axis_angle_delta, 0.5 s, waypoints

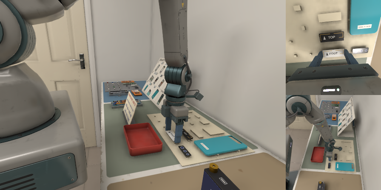R 494 26 23, 0 0 -100, -26 -97 0, 70. Base. Camera 148 -350 323, 48 83 -29, 87 -49 1

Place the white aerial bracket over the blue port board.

position: -0.1 1.5 3.3; gripper: 6.9
base: 0.0 0.0 0.0
